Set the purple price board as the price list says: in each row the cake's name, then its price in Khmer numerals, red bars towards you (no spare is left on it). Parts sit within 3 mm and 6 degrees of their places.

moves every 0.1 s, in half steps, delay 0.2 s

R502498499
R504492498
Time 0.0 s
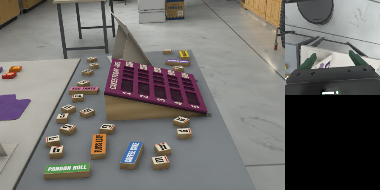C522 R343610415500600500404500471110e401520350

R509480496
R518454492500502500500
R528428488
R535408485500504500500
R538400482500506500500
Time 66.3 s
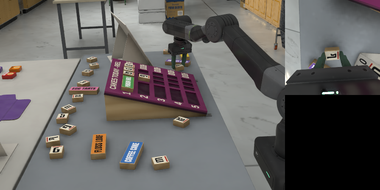C522 R540649710491598519409500459045e576579612

R487454399495414494500
R484466402496410495500
R482468406497410497500
R477470413499410498500
R472470419500410503500
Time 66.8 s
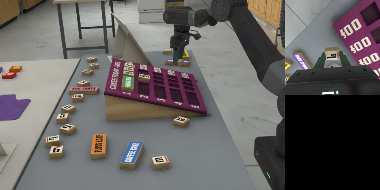C522 R537637687487599510456503410045e579557598

R465472423501408504500
R462470425502408506500
R454470429502410509500
R448470431505410512500
R441470435506410513500
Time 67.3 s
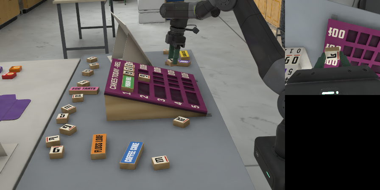C522 R529629666482598497538504407045e579546587

R435468434506412516500
R424470430507412518500
R419476427508416519500
R428494435507432518500
R444514450503454513500
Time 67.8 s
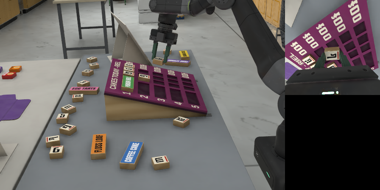C522 R512622648477596485592517465045e575544580

R467522470501476507500
R486522486
R498512494501498502500
hold
hold
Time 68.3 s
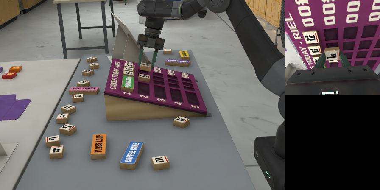C522 R499625636475594479597526502045e569546577

hold
R500510503500502500500
R495520504
R494522502500502500500
R497518500
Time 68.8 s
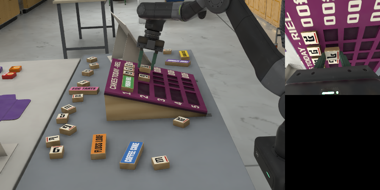C522 R499627637475594479597526502045e569546577

R499516498
R499512498
R499508498
R499508498
hold
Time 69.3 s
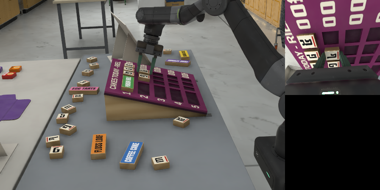C522 R497631637475594479596526502045e567548579

hold
hold
R501498502500500500511
hold
hold
hold
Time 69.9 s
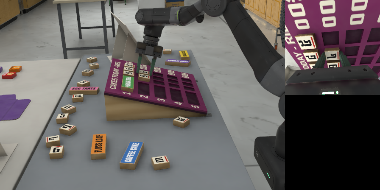C522 R497632637475594478597526502045e567549579

R502498499
hold
hold
hold
R507480502
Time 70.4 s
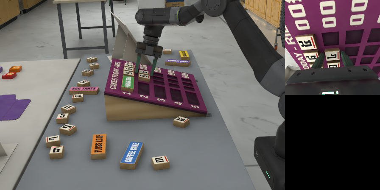C522 R497632637475594479597526501056e567549579

R510464502
R504452483502500499500
R494452455503500497500
R480462418505500496500
R468476392505500496510
R459486378505500493500
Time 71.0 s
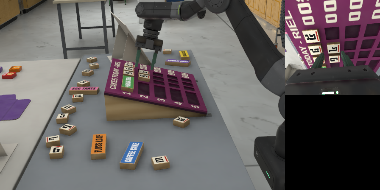C522 R497624634476595480597525502056e569545575

R459490378505500493500
R459492378505498493500
R459492378505498493500
R459494378506500492500
R459494378506500492500
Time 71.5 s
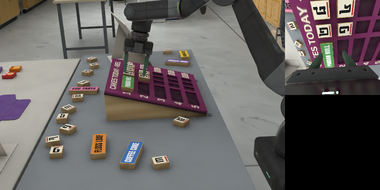C522 R487620603481597484598520503066e569537557

R461492380506498492500
R461492380506498492500
R459494378506500492500
R459494378506500492500
R459494378506498492500
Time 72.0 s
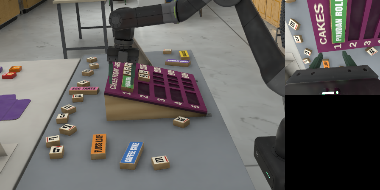C522 R476619571488599491599512505066e565535541

R461496380505498493500
R460506382505500493500
R461522387506500495500
R468552405503498495500
R477578428503498495500
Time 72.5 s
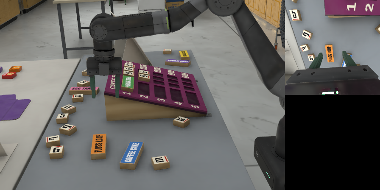C522 R465618538496600497600504506066e557540526

R488592460
R496590483502500499500
R502566496
R502540499500500500500
R503518500
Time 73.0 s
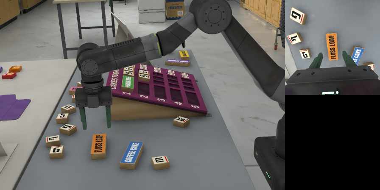C522 R460638522500600500600500507066e547549517

hold
R501498502500500500500
hold
hold
hold
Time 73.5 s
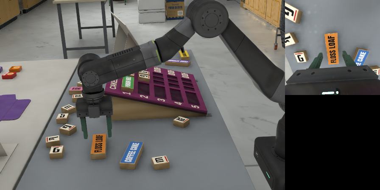C522 R460644521500600500600500507066e546551516

hold
hold
R501498502
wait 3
R504512502
R503528503
R503536503
R501536502
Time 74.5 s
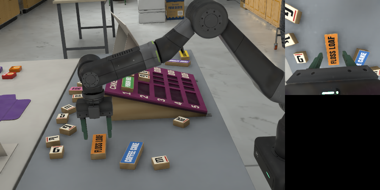C522 R460646522500600501600500507066e545551516

R503526500
R503516500
hold
hold
R502498499500500500468
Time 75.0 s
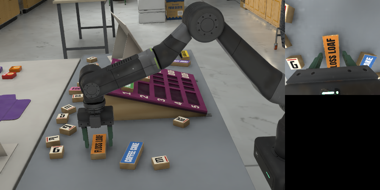C522 R460653522500600501600500507066e543554516

hold
hold
R501498502
hold
hold
hold
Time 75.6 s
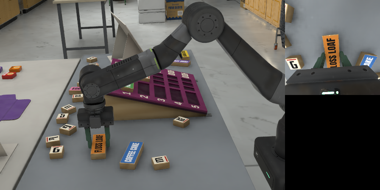C522 R460653522500600501600500507045e543554516

hold
R503482500
R504460502498500501500
R512428508500500503500
R525406518499502506500
R551408533499502506500
R573426551499502506500
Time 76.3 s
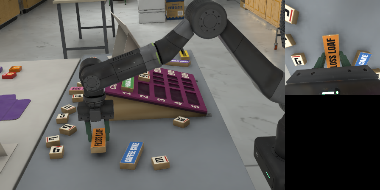C522 R461646523500600500600500507045e546550517

R591450563501502507500
R598468569499502508500
R599482574500502510500
R596486579500502510500
R591486586500502510500
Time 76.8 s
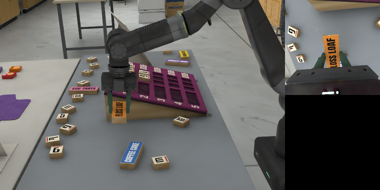C522 R482628539491600499600509504045e573529526

R582486593499502508500
R573486601501502507500
R562486607502502509500
R553486612500502510500
R548488616499502508500
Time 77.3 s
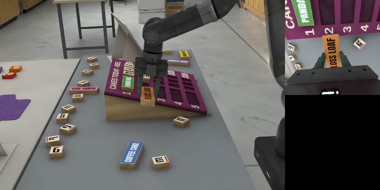C522 R502625561483599499599517503045e588523533

R544494617501502507500
R540502612502502506500
R526516585501502504500
R511528551
R499530521
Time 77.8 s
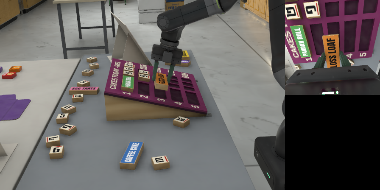C522 R515624591475597499597525501045e593522542

R497524505501500502500
R499512498
hold
hold
hold
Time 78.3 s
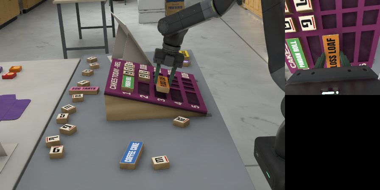C522 R515630599474597499597526501045e589524547

hold
R500498497
hold
R502500496
hold
R502498499
hold
R499502498
R496510498503502500500
R495518497
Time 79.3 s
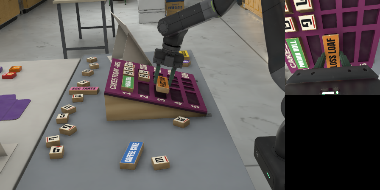C522 R515630598474597499597526501045e589524547

R496520498
R496516498
R496514498
R499510498
R499506498
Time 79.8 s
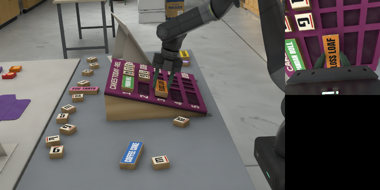C522 R514635598474597501597526500045e587525548

R499502498
hold
hold
R502500499500500500511
hold
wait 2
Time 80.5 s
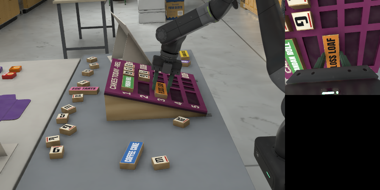C522 R513637598474597500597526501045e585526548

hold
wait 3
R504480499
R506460495500502500500
R499446477500508500500
R486444455497514500500
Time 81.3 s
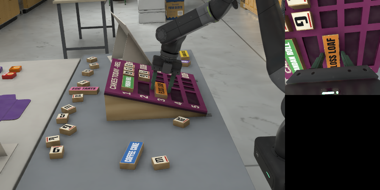C522 R513636598475597500597525501056e586526548

R463460424494522499500
R443482399492532499510
R431500388489538499500
R430508389487542500500
R428512394487544500500
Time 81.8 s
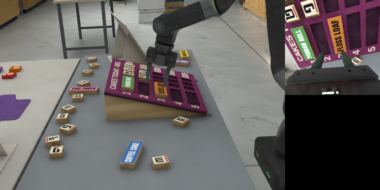C522 R506625583475597501595525483056e590523540

R427512392486548499500
R420512397486550499500
R414512402486552499500
R408512410486552499500
R401512418487552500500
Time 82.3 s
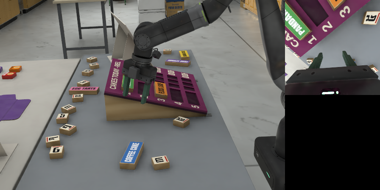C522 R487628554477597500580519443066e578527531

R398512426487550500500
R393510433487548500500
R388510437487546500500
R388512437489544499500
R390516438490540500500
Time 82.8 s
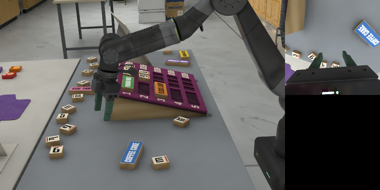C522 R460631533479598500545510411066e558539522

R392522441492536499500
R411532454493528501500
R435540468496518501500
R465534485497510503500
R486526496
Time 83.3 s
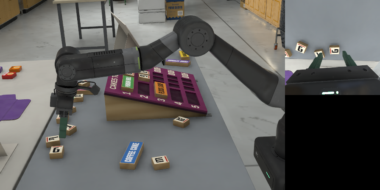C522 R431637516480598499511502401066e535565514

R498512501
R501504502
hold
hold
hold
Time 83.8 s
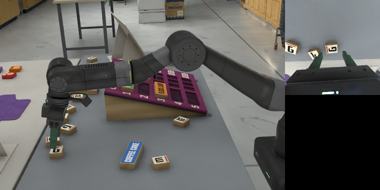C522 R426643514479598499507500400066e530573512

hold
hold
R503498503
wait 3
R503512503
R504528505
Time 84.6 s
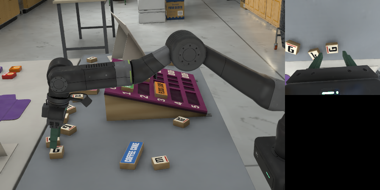C522 R426643515479598499507500400066e530573513

R504538505499498498500
R503534503
R503526500500500500500
R502514499
R502506499
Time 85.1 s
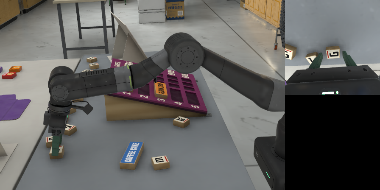C522 R426651516480598498508500400066e529575513

hold
hold
R503498500500500500468
hold
hold
hold
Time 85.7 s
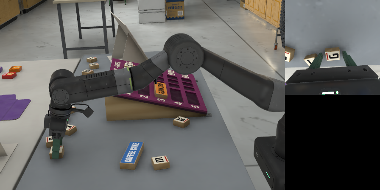C522 R426653515480598498508500400066e529575513

R501498502
hold
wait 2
R507482502
R517464504500502500500
R541450515498510501500
